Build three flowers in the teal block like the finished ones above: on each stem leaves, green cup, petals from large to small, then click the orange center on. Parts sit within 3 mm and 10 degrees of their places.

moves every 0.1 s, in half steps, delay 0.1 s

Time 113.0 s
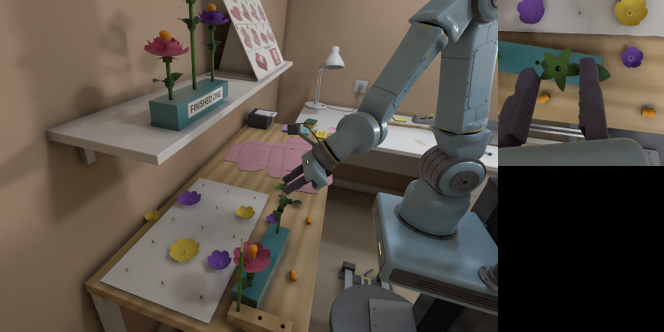C530 R527585385430571506510501600036e607484402

R500526500
R500528500
R500526500
R500518500
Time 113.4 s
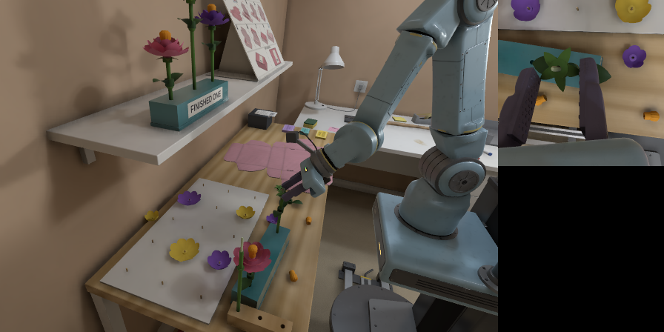C530 R527591385430571506510501600036e602486403

R500510500
hold
hold
R500500500500500500510
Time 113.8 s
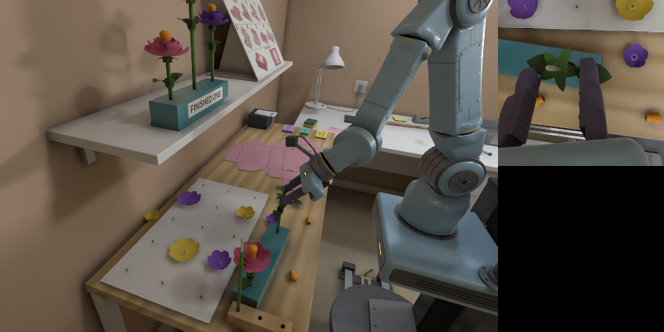C530 R527593385430571506510501600036e599487403

hold
hold
hold
hold
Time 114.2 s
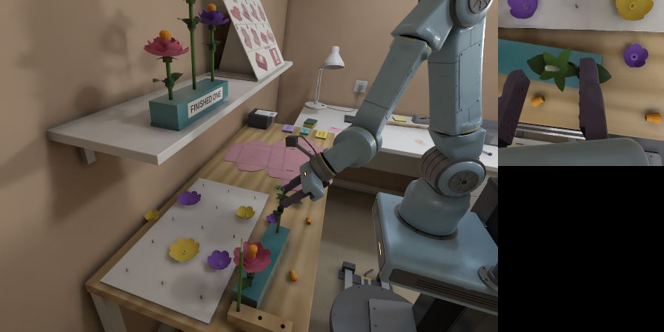C530 R527593385430571506510501600046e599487403

R505494503
R511488505
R521480503
R527472500
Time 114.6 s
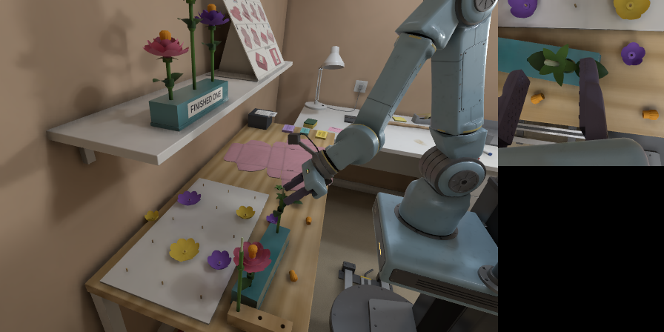C530 R529591386430571506510501600046e601486403

R530464499498502499500
R521462502496504498500
R502468510493508496500
R482478518489512495468
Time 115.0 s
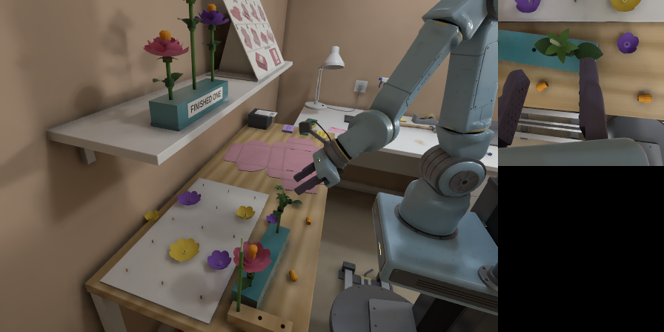C530 R534583386431572506512503599046e613482402

R461488525484518492500
R448498528480522490500
R438506534478524489500
R439512537478524491500
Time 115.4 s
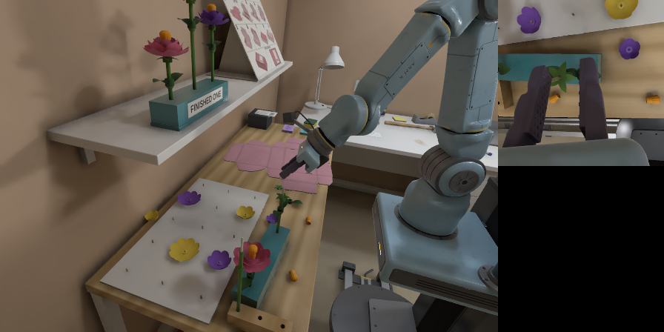C530 R524581392436577506527514595019e612482403

R440518540476524495500
R441524542473524496500
R446528547473524496500
R449532549474524498500
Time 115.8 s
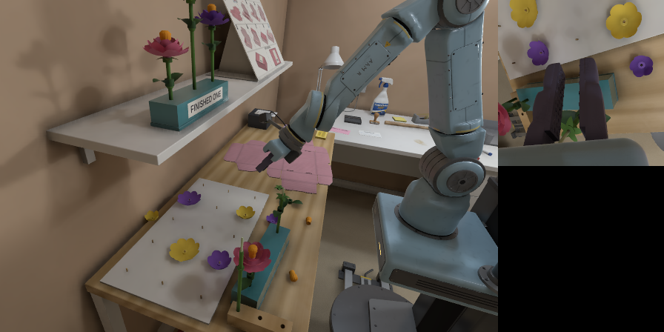C530 R511586401441581502544530584014e600487407

R454538553473522500500
R456542557473522500500
R460544563472520502500
R460548563471520505500
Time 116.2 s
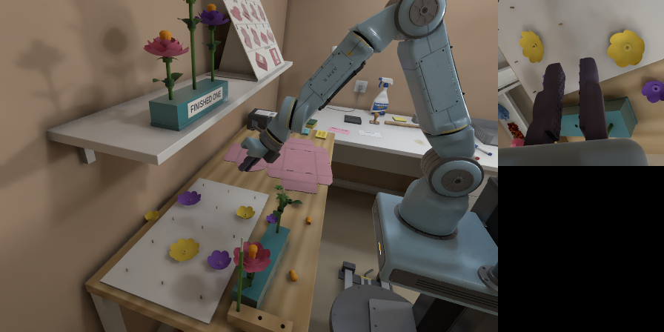C530 R501594413441581496558546568014e588493417

R457554564470520507500e446546536
R452558557471518510500e443554543
R447562549472516511500e438562536
R438566534476516513500e434568525
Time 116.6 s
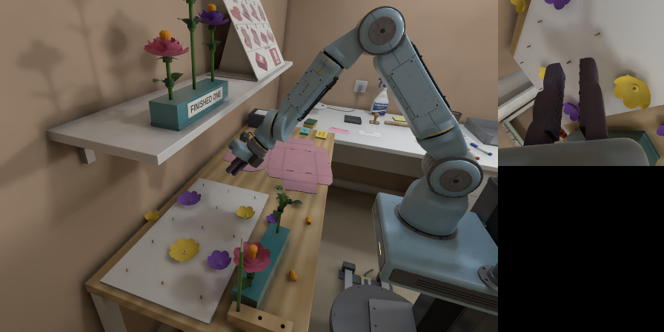C530 R491607426435575487563563546014e576504427

R436564517480514513500e437570515
R438560507484510510500e443568507
R448548497490506506500e454558502
R462536495496502504500
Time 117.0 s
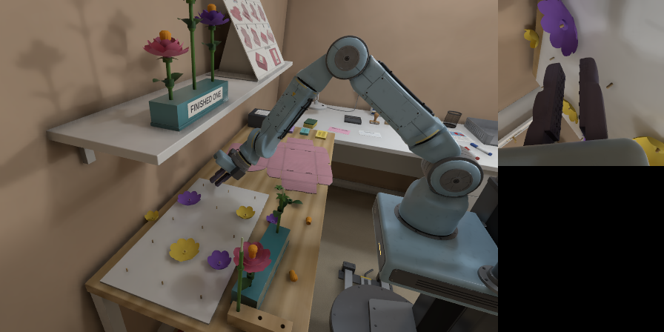C530 R477620430428568483561573530014e563519432

R472524493
R482516496
R491508496
hold
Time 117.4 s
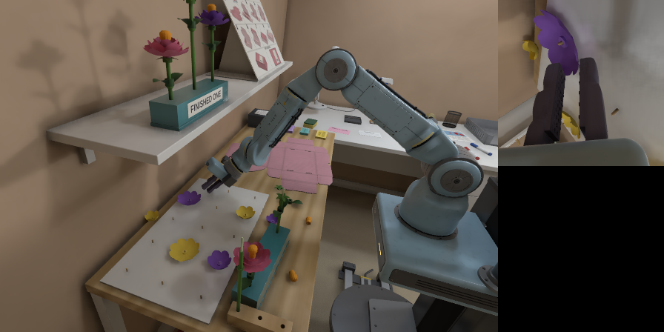C530 R472625429427566482560574529014e557526432

hold
hold
R491504500500502500500
R483510498
R479516497
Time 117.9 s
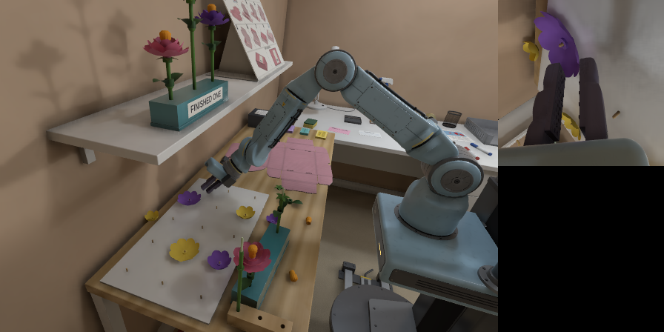C530 R471625429427566483560574529014e557527431

R482514496
R487510496
R490506497
R495504497
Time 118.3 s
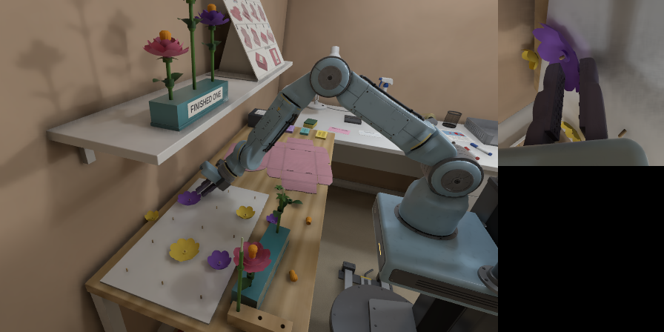C530 R467628428427566483561574529014e554531431

R496500498
hold
hold
R500500500502500501486
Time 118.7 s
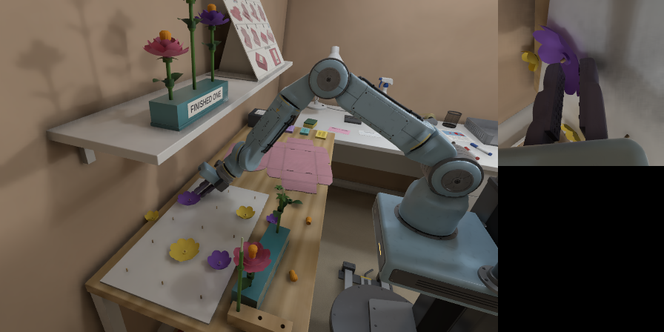C530 R466629428427566483561574529014e554532431

hold
R500500500500500500500
hold
hold
